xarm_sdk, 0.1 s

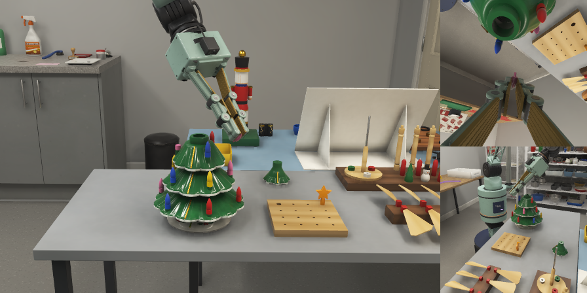R 659 -152 255, -19 -67 -72, 96 -28 1, 11. Base. Camera -134 -677 513, 78 55 -30, 58 -81 1
arm.set_servo_cartesian([659.4, -151.9, 255.3, 179.0, 44.1, 72.7])
arm.set_gripper_position(51)
base.move(0.0, 0.0, 0.0)

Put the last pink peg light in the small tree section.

arm.set_servo_cartesian([652.5, -119.4, 259.3, 180.3, 54.3, 81.3])
arm.set_gripper_position(0)
base.move(0.1, 0.0, 0.0)
